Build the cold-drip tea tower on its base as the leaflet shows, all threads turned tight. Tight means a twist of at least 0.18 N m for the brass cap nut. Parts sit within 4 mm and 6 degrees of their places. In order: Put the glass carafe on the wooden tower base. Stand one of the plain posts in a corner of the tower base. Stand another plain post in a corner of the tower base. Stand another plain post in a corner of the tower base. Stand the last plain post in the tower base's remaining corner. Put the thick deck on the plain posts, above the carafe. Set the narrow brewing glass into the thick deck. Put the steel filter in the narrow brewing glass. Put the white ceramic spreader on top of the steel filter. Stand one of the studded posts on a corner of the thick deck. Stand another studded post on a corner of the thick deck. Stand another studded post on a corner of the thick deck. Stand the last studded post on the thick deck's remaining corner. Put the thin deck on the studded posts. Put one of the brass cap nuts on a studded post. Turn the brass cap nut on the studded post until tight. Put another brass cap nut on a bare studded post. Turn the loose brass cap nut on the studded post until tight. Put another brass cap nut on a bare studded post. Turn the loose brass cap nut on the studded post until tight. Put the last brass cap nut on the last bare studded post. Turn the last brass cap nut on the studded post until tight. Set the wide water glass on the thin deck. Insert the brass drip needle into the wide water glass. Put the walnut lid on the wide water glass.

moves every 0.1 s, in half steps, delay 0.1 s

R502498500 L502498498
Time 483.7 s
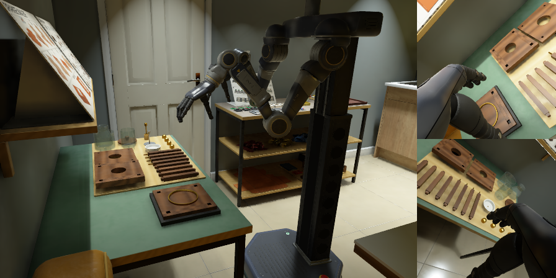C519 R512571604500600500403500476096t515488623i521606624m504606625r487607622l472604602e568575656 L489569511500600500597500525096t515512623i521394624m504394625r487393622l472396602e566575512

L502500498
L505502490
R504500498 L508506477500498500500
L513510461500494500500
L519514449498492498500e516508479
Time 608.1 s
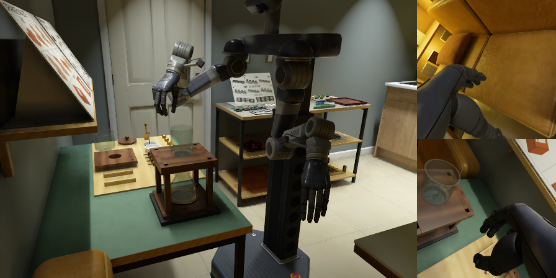C519 R463563512500600499446499416035t515521624i524571625m506572625r490540566l479539560e465561591 L573617434500600500532500595096t515512623i521394624m504394625r487393622l472396602e573604524

R466526593502496500500t500507499i500497500m500496499r500500498l500500499
R466526593t500497501i500503501m500502501r500500501l500500501
R466528593500496500500i500503500
R468530592t500496501
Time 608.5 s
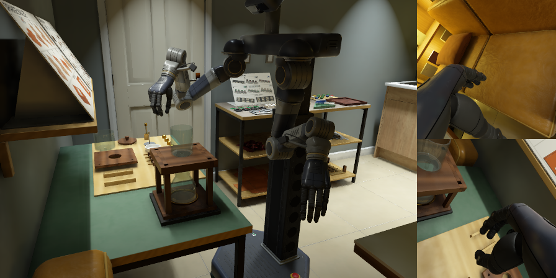C519 R455569533500600499448499415029t515525624i523569626m506569625r490540565l479539559e468570610 L573617435500600500532500595096t515512623i521394624m504394625r487393622l472396602e573604524

R468530592502496500500
R466530591e543528564
R466530591500496500500e547526560
R466530591
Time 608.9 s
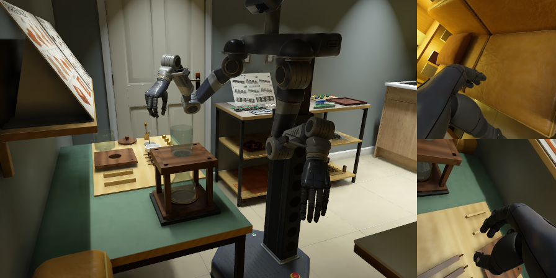C519 R447576553500600500450500413034t515522624i524571625m506571625r490540566l479539560e478579625 L573617435500600500532500595096t515512623i521394624m504394625r487393622l472396602e573604524

R466528591502498500500
R468528592502496500500
R466530591
R466530591500496500500
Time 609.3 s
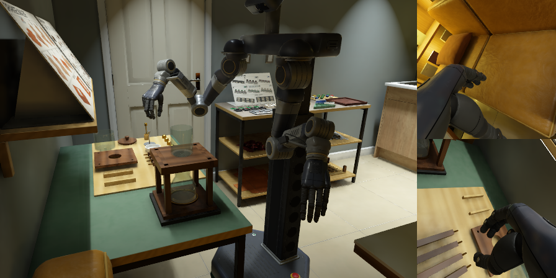C519 R440583574500600499452499412034t515522624i524572625m506571625r490540566l479539560e489584635 L573617435500600500532500595096t515512623i521394624m504394625r487393622l472396602e573604524

R468528592
R468528592502496500500e521498530
R466530591502496500500e517492530
R466530591
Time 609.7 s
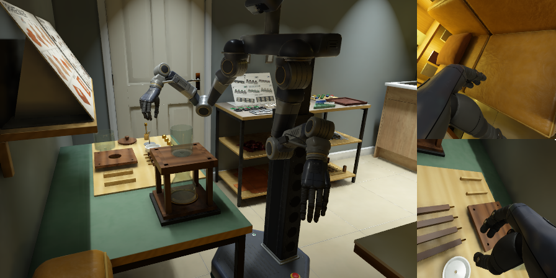C519 R432590594500600500455500411034t515522624i524572625m506571625r490540566l479539560e496586641 L573617435500600500532500595096t515512623i521394624m504394625r487393622l472396602e573604524

R466528589500498500500
R468528590500496500500
R468530588502496502500
R473538576
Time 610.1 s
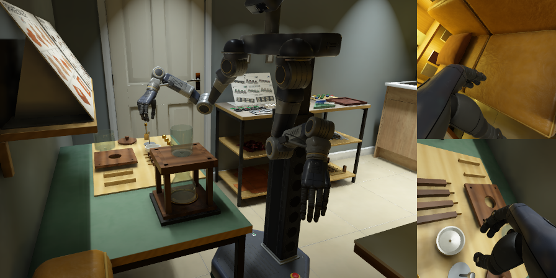C519 R424596614500600499457500410034t515522624i524572625m506571625r490540566l479539560e498584645 L573617435500600500532500595096t515512623i521394624m504394625r487393622l472396602e573603524

R479544558502498500500
R489542533
R497534512
R502520502
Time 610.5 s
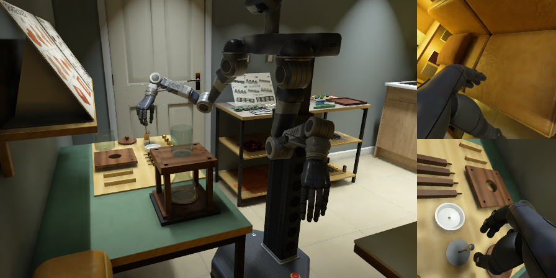C519 R420606625500600500458500409034t515522624i524572625m506571625r490540566l479539560e498582647 L573616435500600500532500595096t515512623i521394624m504394625r487393622l472396602e573603524

hold
hold
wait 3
R502496496
hold
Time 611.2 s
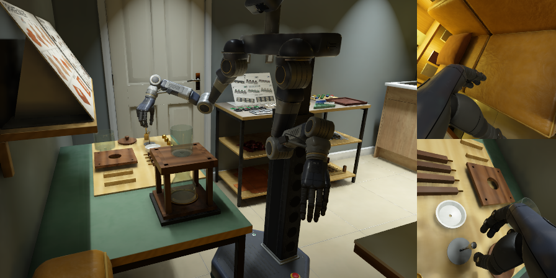C519 R420607625500600500458500409034t515522624i524572625m506571625r490540566l479539560e498583647 L573617435500600500532500595096t515512623i521394624m504394625r487393622l472396602e573603524

hold
hold
R504512498e508502503
R504526498
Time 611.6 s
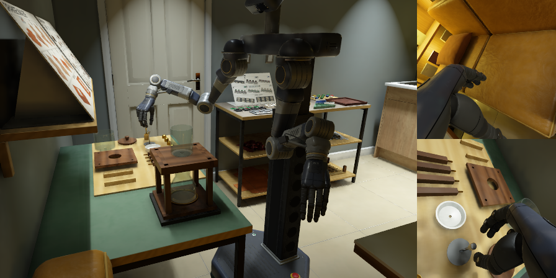C519 R420608625500600500458500409034t515522624i524572625m506571625r490540566l479539560e499583647 L573617435500600500532500595096t515512623i521394624m504394625r487393622l472396602e573603524

R504528500498500502500
R504526500
R502522500500500500500
R502520498
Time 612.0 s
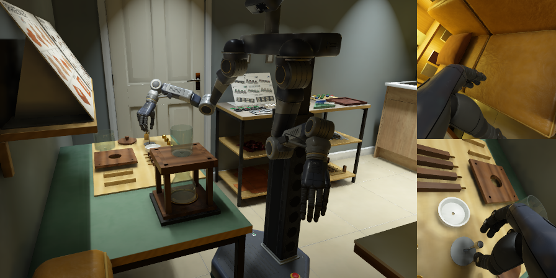C519 R420615625500600500458500409034t515522624i524572625m506571625r490540566l479539560e501585646 L573617435500600500532500595096t515512623i521394624m504394625r487393622l472396602e573603524

R502512498
hold
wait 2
Rt500506500i500496500m500495500
hold
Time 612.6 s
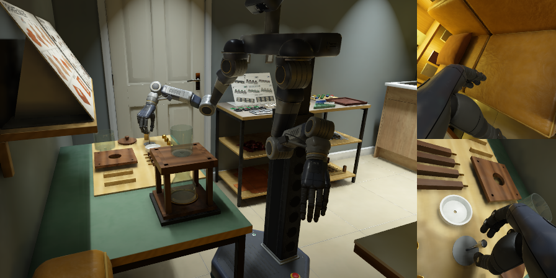C519 R420616624500600500458500409033t515523625i524571625m506571625r490540566l479539560e501586645 L573617435500600500532500595096t515512623i521394624m504394625r487393622l472396602e573603524

Rt500506500i500496500m500495500
Rt500505500i500496500m500495500
Rt500504500i500496500m500495500
Rt500504500i500496500m500494500
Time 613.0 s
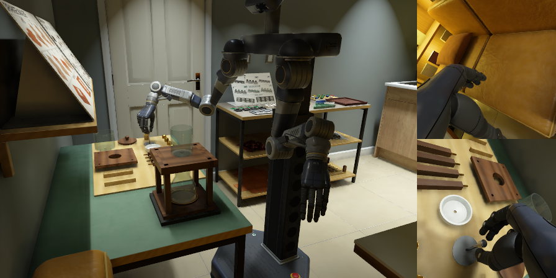C519 R420616625500600500458500409019t515530625i524566625m506564626r490540566l479539560e501586645 L573617435500600500532500595096t515512623i521394624m504394625r487393622l472396602e573603524

Rt500505500i500496500m500494500
Rt500505500i500495500m500494500
Rt500505500i500495500m500494500
Rt499500499i500495500m500499499
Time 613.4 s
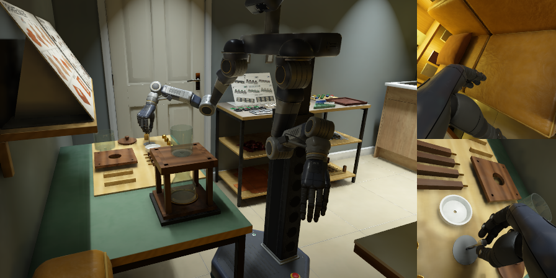C519 R420616625500600500458500409009t516535625i524560625m506557626r490540566l479539560e501586645 L573617435500600500532500595096t515512623i521394624m504394625r487393622l472396602e573603524

Rt499500499i500495500m500500499
Ri500495500
Rt500504499i500500499m500498499
Rt501509498i499499499m500496499r500500498l500500499
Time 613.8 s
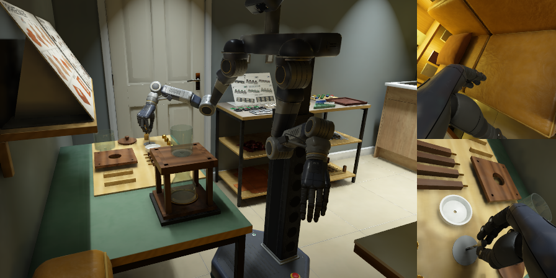C519 R420616625500600500458500409008t515533624i524556626m506557625r490540566l479539560e501586645 L573617435500600500532500595096t515512623i521394624m504394625r487393622l472396602e573603524

Rt502510497m500495498r500500497l501500497
Ri499497499r500500497
Rt501507498i499496498r500500497l501501497
Rt500507498i499495498r500500497
